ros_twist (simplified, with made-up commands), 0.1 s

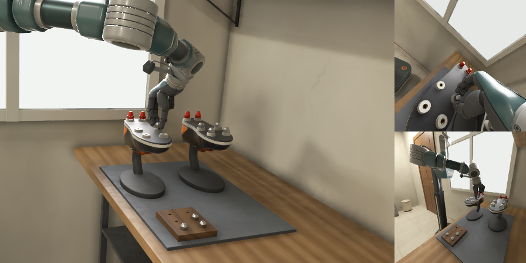R 492 -250 204, 0 -1 -100, 21 98 -1, 19, tips 14 30 124, 24 63 125, 6 63 125, -10 43 56, -22 41 51. Base. Camera -385 -1273 533, 69 68 -25, 72 -69 10

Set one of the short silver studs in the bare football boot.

twist: {linear: {x: -0.002, y: 0.001, z: -0.004}, angular: {x: 0.00, y: 0.00, z: 2.05}}
gripper: {position: 0.027}
thumb: {thumb_x: 0.000, thumb_y: 0.000, thumb_z: 0.000}
index: {index_x: 0.000, index_y: 0.000, index_z: 0.000}
middle: {middle_x: 0.000, middle_y: 0.000, middle_z: 0.000}
ring: {ring_x: 0.000, ring_y: -0.006, ring_z: 0.026}
little: {little_x: -0.001, little_y: -0.001, little_z: 0.016}
cmd_vel: {linear: {x: 0.000, y: 0.000}, angular: {z: 0.00}}
